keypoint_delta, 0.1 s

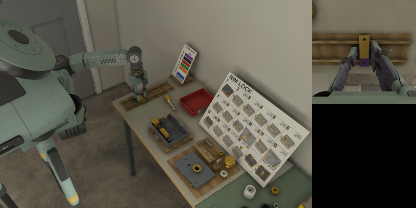R -96 1078 1115, 7 99 -10, -84 0 -55, 30. Base. Camera 1106, -1 72 70, 100 1 0

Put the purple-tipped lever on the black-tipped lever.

R500500500485500490515500510 B500500500
